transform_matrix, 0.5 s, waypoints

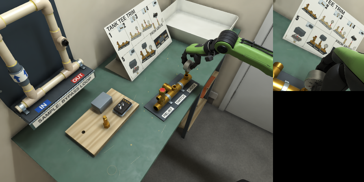R 625 -328 133, 5 -3 -100, 91 -42 6, 17, tips 15 33 123, 24 65 125, 6 65 125, -10 43 56. Base. Camera 550 398 773, 28 -58 -77, -91 -42 -1
matrix: 0.417 0.907 0.053 0.625 0.909 -0.416 -0.031 -0.328 -0.006 0.061 -0.998 0.133; gripper: 0.017; thumb: 0.015 0.033 0.123; index: 0.024 0.065 0.125; middle: 0.006 0.065 0.125; ring: -0.010 0.043 0.056
base: 0.000 0.000 0.000

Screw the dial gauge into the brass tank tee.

matrix: 0.417 0.907 0.053 0.624 0.909 -0.416 -0.029 -0.328 -0.005 0.060 -0.998 0.122; gripper: 0.002; thumb: 0.018 0.058 0.112; index: 0.022 0.052 0.121; middle: 0.005 0.052 0.120; ring: -0.010 0.042 0.056
